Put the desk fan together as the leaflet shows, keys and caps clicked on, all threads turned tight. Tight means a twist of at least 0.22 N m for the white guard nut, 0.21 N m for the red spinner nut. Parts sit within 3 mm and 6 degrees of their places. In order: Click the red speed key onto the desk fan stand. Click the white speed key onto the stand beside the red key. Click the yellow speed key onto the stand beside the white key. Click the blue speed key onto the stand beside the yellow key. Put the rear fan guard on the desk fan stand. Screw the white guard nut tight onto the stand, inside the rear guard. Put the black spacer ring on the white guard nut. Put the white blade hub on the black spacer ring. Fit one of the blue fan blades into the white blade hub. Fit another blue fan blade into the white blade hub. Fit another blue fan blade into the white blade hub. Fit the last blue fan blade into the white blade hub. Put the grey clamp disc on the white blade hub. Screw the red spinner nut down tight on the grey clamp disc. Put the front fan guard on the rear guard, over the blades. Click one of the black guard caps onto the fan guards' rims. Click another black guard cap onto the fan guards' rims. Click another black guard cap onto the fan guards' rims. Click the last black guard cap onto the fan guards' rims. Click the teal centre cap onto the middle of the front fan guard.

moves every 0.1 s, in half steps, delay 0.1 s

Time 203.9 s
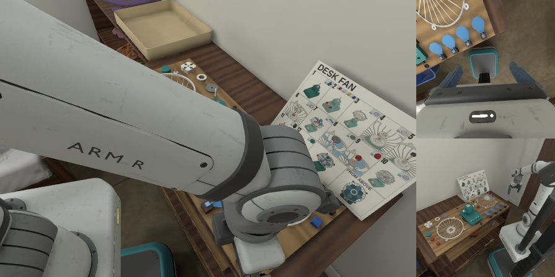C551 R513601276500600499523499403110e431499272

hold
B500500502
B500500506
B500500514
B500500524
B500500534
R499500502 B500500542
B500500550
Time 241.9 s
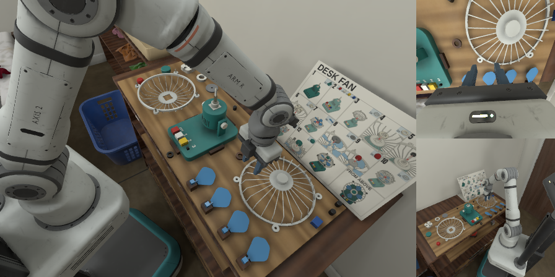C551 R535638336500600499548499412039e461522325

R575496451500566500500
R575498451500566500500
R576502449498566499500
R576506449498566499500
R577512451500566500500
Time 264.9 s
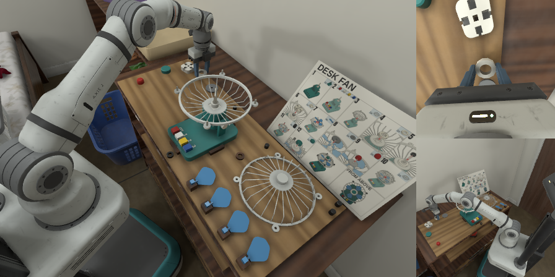C551 R495651471501600500580500559045e451561393

R506404459500496500500
R508410446500496500500
R511418433500496500500
R512428424499494502500
R513438417499492502500
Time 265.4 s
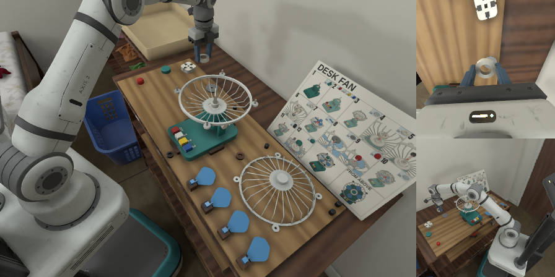C551 R498626457501600500578499562045e449541379

R513446410497492500500
R514452405498494499500
R515458404500494500500
R516466402499492502500
R516472399497492500500
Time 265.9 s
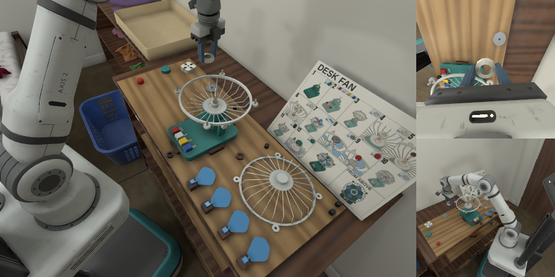C551 R501614434501600500574499567045e446528364

R514478398498492499500
R514482398500492500500
R516488399499492502500
R516496409497492500500
R512502424498494499500
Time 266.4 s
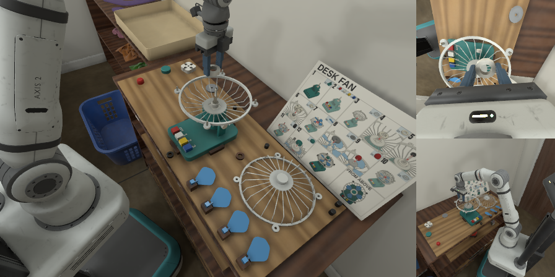C551 R505608406500600500569500573045e441517347

R507508445498496499500
R505518466
R504538485
R501558496
R498560499
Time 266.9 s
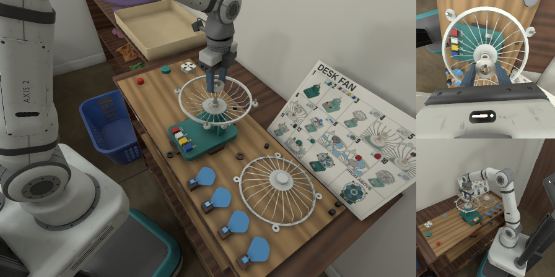C551 R507615393501600499566500575045e442516342

R500550500
R500532500
R500514500
hold
hold
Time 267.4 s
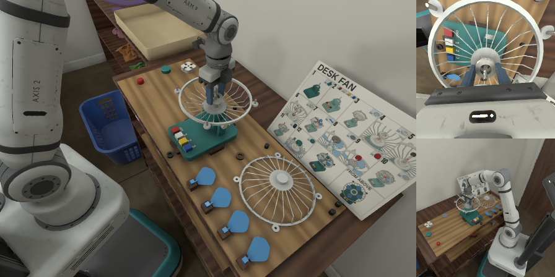C551 R507624393501600499566500575045e444518344

hold
R500502500
R500506500
R500510500
R500512500
R500512500
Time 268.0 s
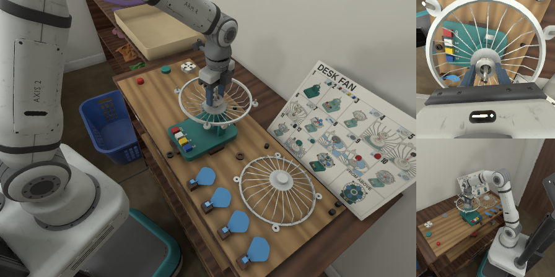C551 R507626393501600499566500575045e445518345

R500512500
R500512500
R500510500
R500506500
hold
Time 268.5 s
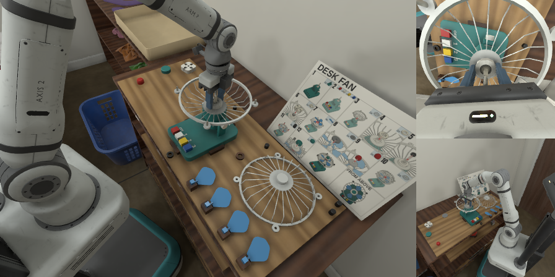C551 R507629393501600499566500575045e446519345

hold
R500502500500542500500
R500502500500586500500
R500502500500602500500
R500502500500602500500
R500502500501602498500
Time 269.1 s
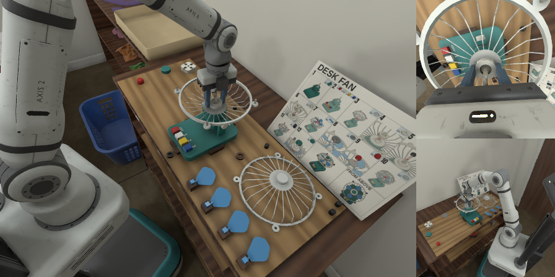C551 R507629393501600499594500533045e446519346

R500502500501602498500
R500502500500604500500
R498502499498604499500
R497502500498602499500
R497502500498602499500
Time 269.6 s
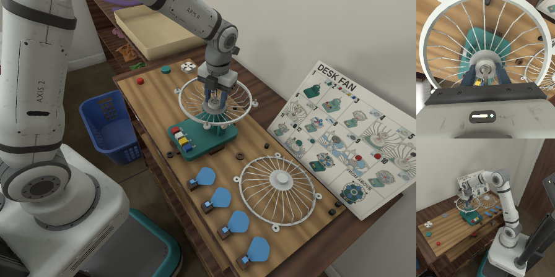C551 R507629393500600499581499442045e446519345

R497502500498602499500
R497502500498602499500
R497502500500602500500
R497502500500602500500
R497502500500602500500
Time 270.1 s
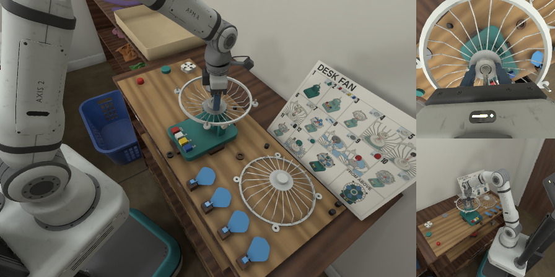C551 R508629393501600499489500401045e446519345

R496502502500602500500
R498502503500604500500
R498502503500604500500
R498502503500602500500
R498502503500602500500
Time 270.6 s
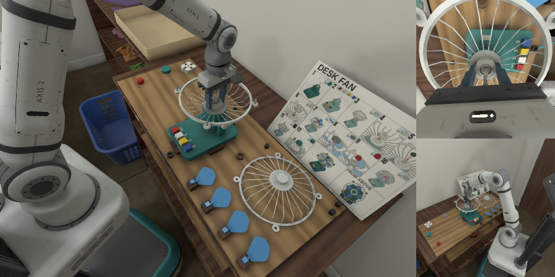C551 R507629392501600499417500444045e446519345

R498502503500602500500
R498502503500602500500
R499502504501602498500
R500502503501596498500
R500502503500560500500
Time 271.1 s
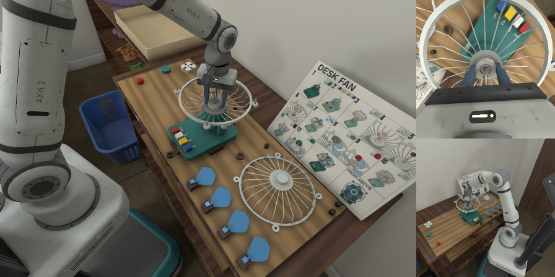C551 R507630392501600499407501536045e446519346

hold
R500502503501504498500
hold
hold
R500502503500500500514
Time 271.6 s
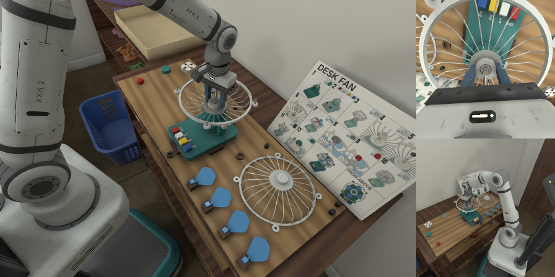C551 R507630392501600499419501559045e446519345

hold
hold
hold
hold
hold
R500500500500492500500
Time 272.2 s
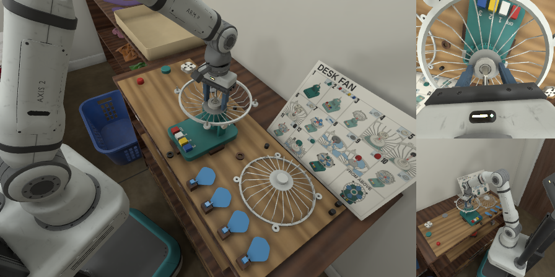C551 R507630393501600499420501559059e447519346

R500500500500456500500
R500500500500418500500
R498498499500400500500
R498498499500396500500
R500500500500396500500
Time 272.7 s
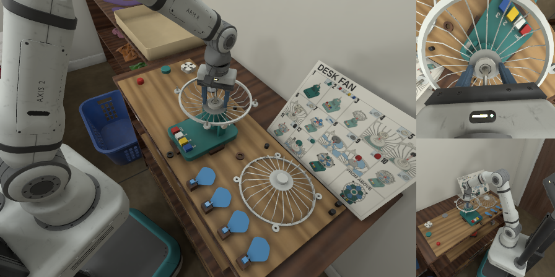C551 R507630393501600499401501511059e446519346

R500500500499398502500
R500500500499398502500
R500500500500396500500
R500500500502396501500
R500498500500398500500
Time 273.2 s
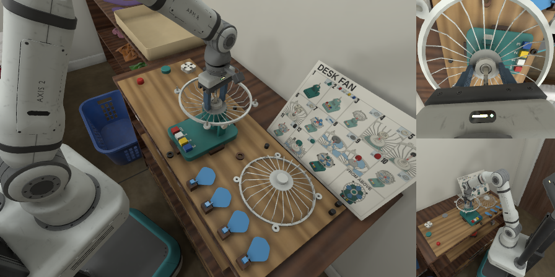C551 R507630393501600499435500424059e446519346

R500498500500398500500
R498500499499396502500
R500500500499396502500
R500500500500396500500
R500498500500396500500
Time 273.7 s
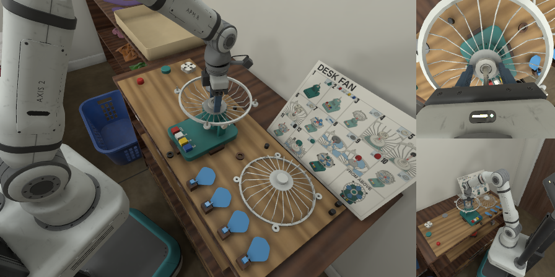C551 R507630393501600499527499404059e446519346

R500498500500398500500
R500500500500398500500
R500500500499396502500
R500500500499396502500
R500500500500398500500
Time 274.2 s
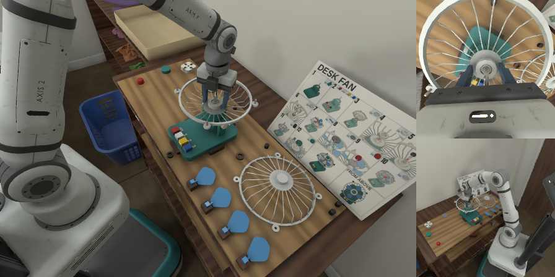C551 R507630393501600499595499469059e446519346

R500500500500398500500
R498498499500396500500
R500500500500396500500
R501500498500396500500
R500498500500396500500
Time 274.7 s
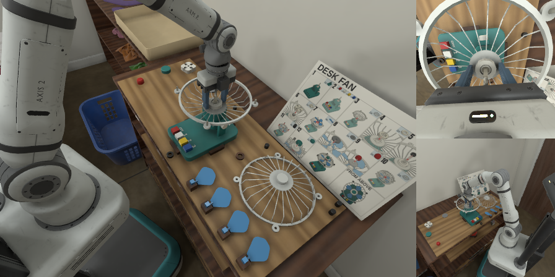C551 R507630393501600499578500562059e446519346

R500498500499398502500
R500500500499398502500
R500500500502404501500
R500500500502440501500
R500498500500480500500
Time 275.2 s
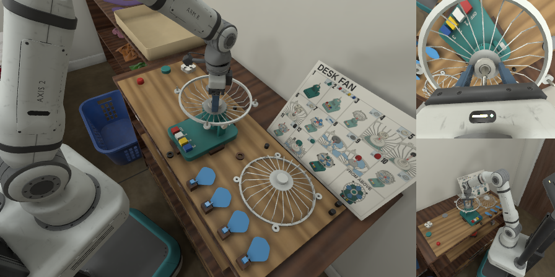C551 R507630393500600499494501600059e446519346

R500500500
R500500500500500500497
hold
R500500500500500500497
R500500500500500500497
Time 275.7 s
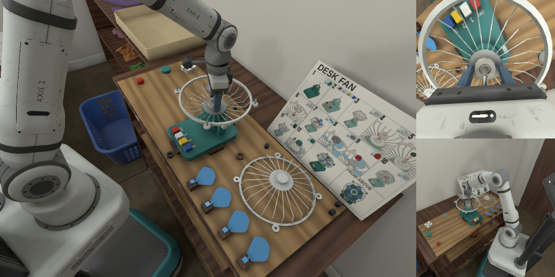C551 R507630393500600499485501599054e447519346

R498500499500500500497
R500498500500500500497
R500498500500500500497
R500500500500500500497
R500500500500500500497
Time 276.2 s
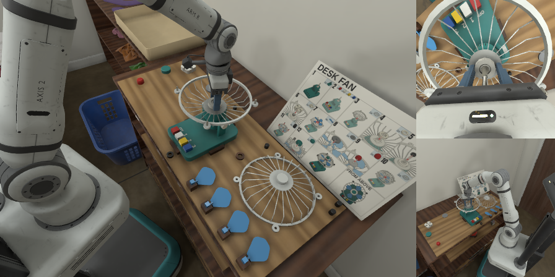C551 R507629393500600499485501599048e446519346

R500500500500500500497
R499500502501500498497
hold
R499500502500508500500
R499500502500544500500
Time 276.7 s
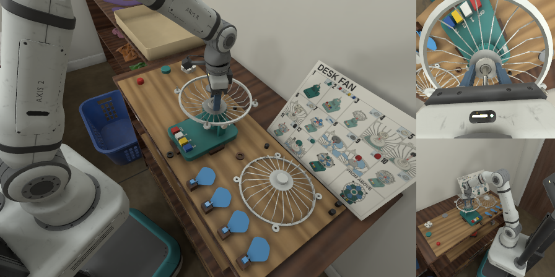C551 R507629393501600499485501599045e446519346

R499500502500582500500
R499500502500602500497
R499500502500606500500
R499500502500604500500
R500500500501604498500
